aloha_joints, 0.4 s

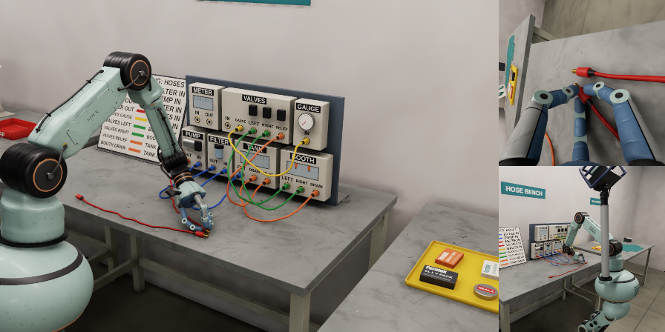R joints 3 44 104 126 -63 156, 374 -205 15, -34 -71 -62, 26 56 -79, 12, tips 0 -14 147, 14 4 146, -13 4 146. Torso joints 256. Base. Camera -787 -1092 748, 79 50 -35, 53 -85 1
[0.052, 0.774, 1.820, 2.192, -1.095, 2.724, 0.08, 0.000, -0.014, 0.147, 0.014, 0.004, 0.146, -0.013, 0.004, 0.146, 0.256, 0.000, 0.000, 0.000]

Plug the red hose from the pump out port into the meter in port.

[0.055, 0.772, 1.821, 2.191, -1.093, 2.722, 0.00, 0.000, -0.005, 0.145, 0.003, 0.004, 0.142, -0.003, 0.004, 0.142, 0.256, 0.000, 0.000, 0.000]
